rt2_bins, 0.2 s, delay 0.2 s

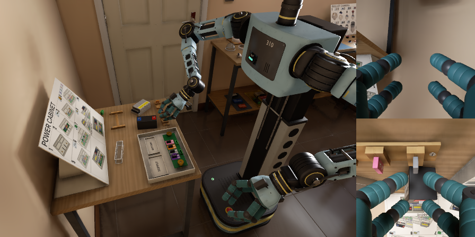R 471 -167 52, 74 0 -67, 1 100 0, 15, tips 19 -16 131, 19 16 131, -19 16 131, -19 -15 130. L 423 411 151, 76 -13 -64, 17 99 0, 30, tips 19 23 131, 19 -23 131, -19 -24 131, -19 23 131. Base. Camera 678 656 733, -25 -73 -64, -95 31 2

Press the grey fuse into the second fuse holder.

0 128 128 127 128 128 128 220 128 128 128 128 128 128 128 128 128 128 128 128 128 128 128 128 128 128 186 128 128 128 128 128 128 128 128 128 128 128 128 128 128 128
